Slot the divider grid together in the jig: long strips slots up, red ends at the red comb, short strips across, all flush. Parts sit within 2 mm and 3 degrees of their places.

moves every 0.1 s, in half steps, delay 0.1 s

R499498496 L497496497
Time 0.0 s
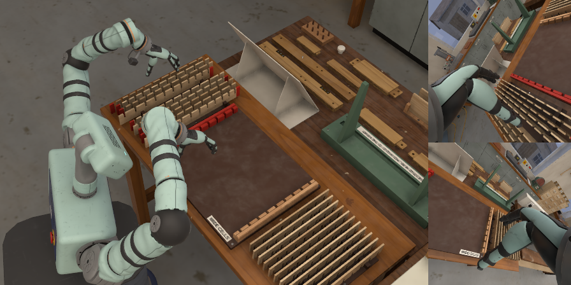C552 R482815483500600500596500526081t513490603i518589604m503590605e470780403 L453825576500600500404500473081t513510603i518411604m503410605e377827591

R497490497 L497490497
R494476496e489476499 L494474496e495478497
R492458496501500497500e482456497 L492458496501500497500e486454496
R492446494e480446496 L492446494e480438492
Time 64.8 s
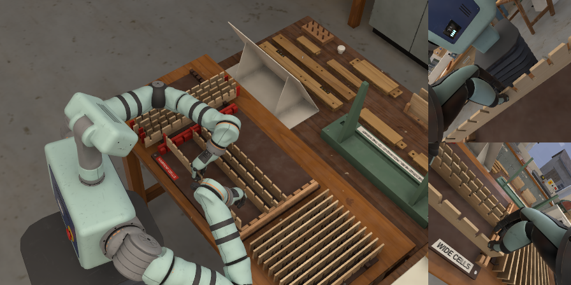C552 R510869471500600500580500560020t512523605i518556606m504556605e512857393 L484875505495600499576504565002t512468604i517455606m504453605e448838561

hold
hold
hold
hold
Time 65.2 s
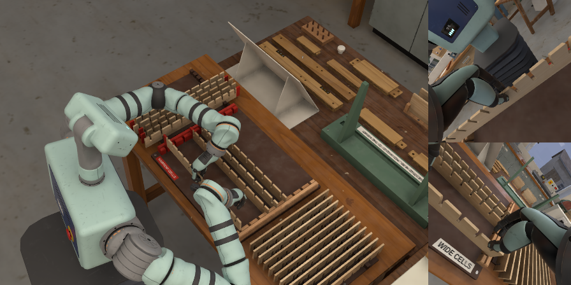C552 R510870471500600500580500560020t512523605i518556606m504556605e511859393 L484876505495600499576504565002t512468604i517455606m504453605e448838561

R498496501
R496496501 L496498501
R496496501
hold
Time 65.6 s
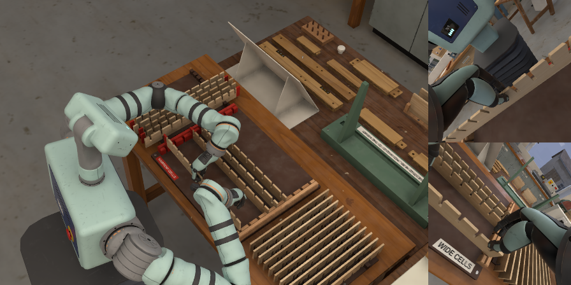C552 R510870471500600500580500560020t512523605i518556606m504556605e511859393 L484876505495600499576504565002t512468604i517455606m504453605e448839561

hold
R498506501 L497500499498498501500
R498518501 L498502501
R496528501 L500502500498498501500m500505498
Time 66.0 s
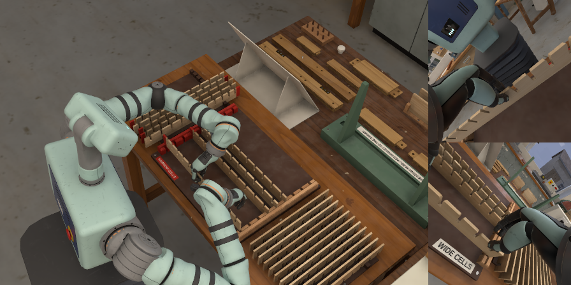C552 R510870471500600500580500560020t512523605i518556606m504556605e511860393 L484877505495600498575505566002t512468604i517455606m504453605e447839562

R496532501t501505499i500496499m500498500 L500500500498498501500
R497524499t501507499i500493499m500496500
R497510499t500506500i500494500m500496500
Rt500504500i500496500m500495500
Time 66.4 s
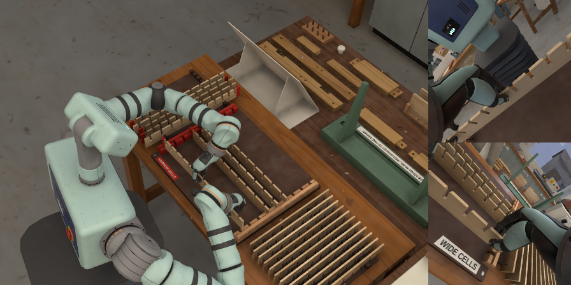C552 R510877471500600500580500560012t513528604i518551605m504553605e507865391 L484877506495600497574506567001t512468604i517455606m504453605e447840562

Rt500503500i500496500m500495500
Rt500504500i500495500m500495500
Rt500504500i500495500m500495500
Rt500499500i499500500m500495500
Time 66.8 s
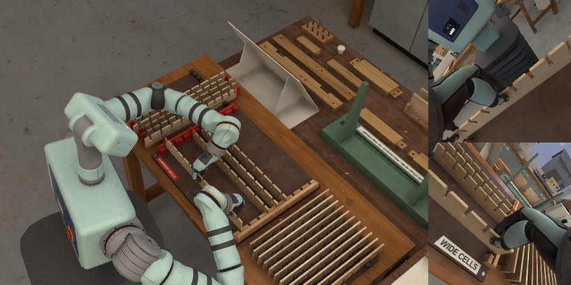C552 R510877471500600500580500560004t513531605i518547606m504548605e506865391 L484877506495600497574506567002t512468604i517455606m504453605e447840562

Rt500504499i499497499m500499500
Rt501509497i499495498m500499499
Rt501513495i500493497m500499498
Ri500493497m500497498
Rt501512496i500492497m500496498
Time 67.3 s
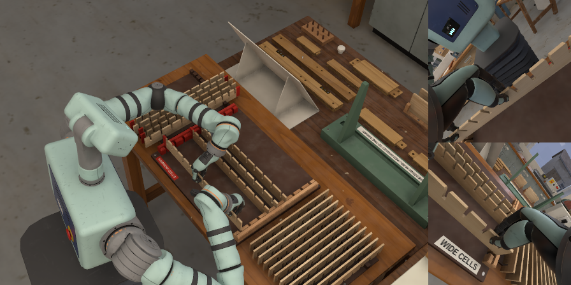C552 R510877471500600500580500560003t513531605i517546605m503547606e506865391 L484877506495600497574506567002t512468604i517455606m504453605e447840562

hold
hold
R497498499t501511496 L497498499
R496500499501502497500 L497500499501500497500
R496500499 L497500499
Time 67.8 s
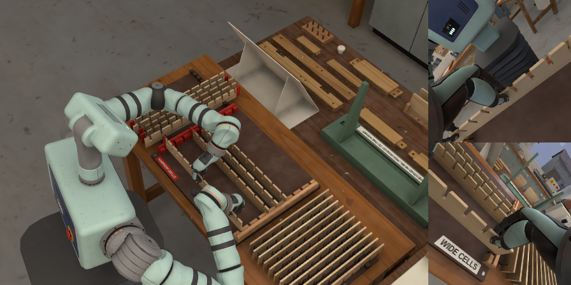C552 R510877471500600501580500560002t513532604i518546605m503547605e506866391 L484878505495600497574506567002t512468604i517455606m504453605e447840561

R496500499501500497500 L498500501501500497500
R497504499 L498504501
R498508501 L497510499
R498512501 L497512499t503489497m500504498
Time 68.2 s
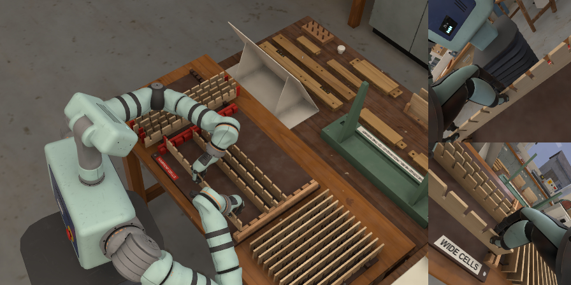C552 R510879471502600501580498560002t513532604i518546605m503547605e505867391 L484879506496600498575504567002t512468604i517455606m504453605e447840562

R497514499 L498514501
R497518499 L497518499
R496520501e482518497 L496520499
R497520499 L496520501
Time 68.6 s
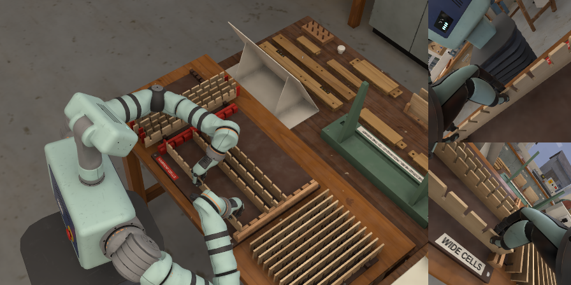C552 R510883471501600501580498560002t513532604i518546605m503547605e503869389 L484883505496600498575504567002t512468605i517455606m503453605e446842561

R497518499 L498518501
R497512499 L497512499
hold
hold
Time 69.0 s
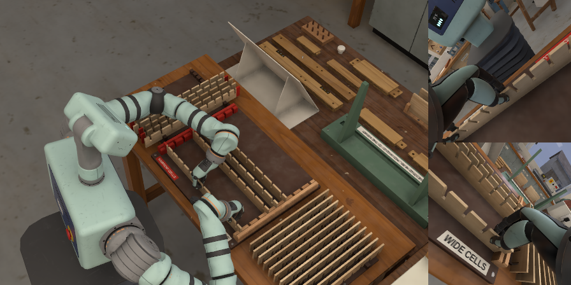C552 R510887471502600501580498560002t513532604i518546605m503547605e500872388 L484887505496600498575504567002t512468605i517455606m503453605e446844561

hold
R498500501t500506498i499496498m500498499 L498500501t501494498i500504498m500502499
Rt499500500i500500501m500499500 L498502501t499500500i500501500m500501500
Rt500499500i500501500m500501500 Lt500501500i500499500m500499500
Rt500498500i500501500m500502500 L498498501t500501500i500498500m500498500
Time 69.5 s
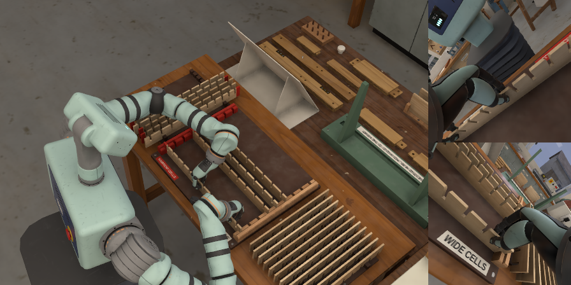C552 R510887471502600501580498560004t513531605i518547606m503547605e500872388 L484887505496600498575504567003t512470605i518454606m503453605e446844561

R497490499t500498500i500502499m500503500 L498488501t501502500i500498500m500497500
R498476501t500501500i500499500m500499500 L498476501t501503500i500497500m500497500
R503460503t500496500i500505500m500504500 L497464503500502500500t501503499i500495499m500496500
R509450510t500494500i500508500m500507500 L495456510500506500500m500498500
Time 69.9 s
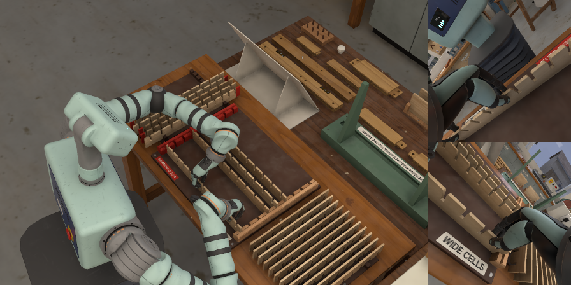C552 R510884471501600501580498560006t513530605i518548606m503549605e501871389 L484884506496600498575504566009t512472605i518452606m503450605e446843561

R528450522t500494500 L490462528500514500500i500497500
R549454539i500504500 L487472549500522500500
R566460552 L484484566500530500500
R576464559500500500500e522476560 L483492575500536500500
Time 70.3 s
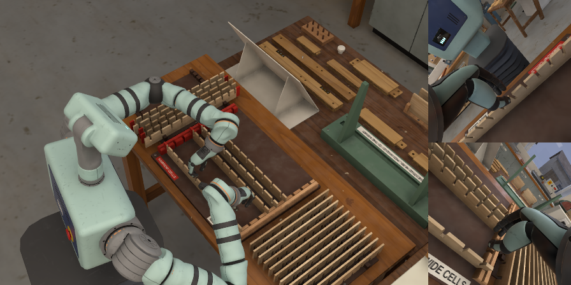C552 R516875476501600501580498560019t512524605i518556606m503556605e508865396 L482878512496600498581504559013t513473604i518448606m503448605e445835565

R581466562e519476563 L482496580500538500500
R581466562500500500500e517470564 L480496580499538498500
R581466562 L480496578501538497500
R579466560 L480496578502538499500
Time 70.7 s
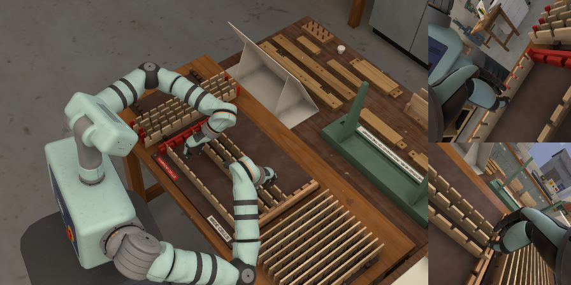C552 R537867491500600500580501560020t512524605i518556606m503556605e513858409 L478877531497600498595503531013t513473604i518448606m503448605e441824570

R575468555501500497500 L480496578502538499500
R568472551 L480496580502540499500
R550478536501500497500 L480496580502540499500
R530486522 L481496578502538499500
